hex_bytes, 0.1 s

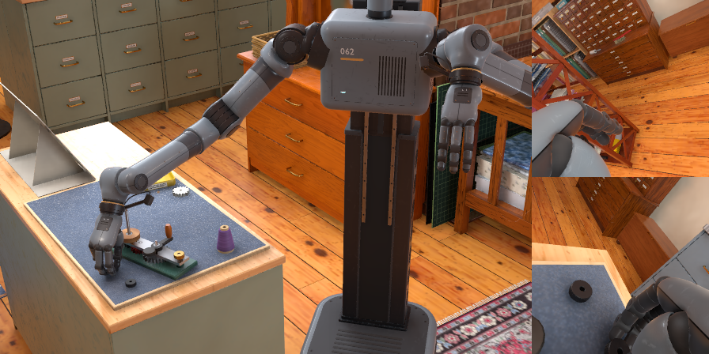R -424 1062 1603, 1 100 0, -30 0 -95, 19, tips 17 29 124, 25 64 124, 6 64 124, -14 43 56. L 352 651 1367, 1 100 0, 28 0 96, 96, tips 17 13 122, 29 -106 123, 6 -107 125, -18 -107 121. Base. Camera 1094, -1 45 89, 100 3 0

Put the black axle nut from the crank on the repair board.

80280380A800800800F69800800800800800800800800800800800800800800800800800800000800800800800800800800800800800800800800800800
